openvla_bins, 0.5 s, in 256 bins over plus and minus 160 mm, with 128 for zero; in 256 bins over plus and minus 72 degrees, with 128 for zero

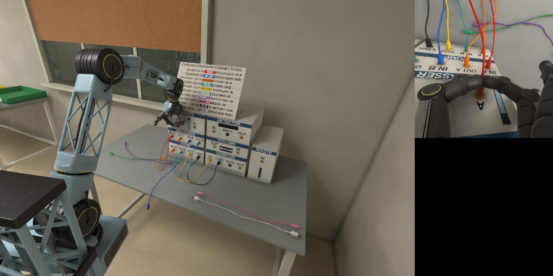R -215 -78 1289, -12 77 63, -95 -28 16, 0, tips 0 -14 159, 30 105 171, 0 7 161, -30 105 171. Base. Camera 774, 4 -89 -45

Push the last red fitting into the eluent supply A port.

131 125 133 128 128 128 0 128 130 126 128 126 129 128 125 126 128 125 130 128 128 128
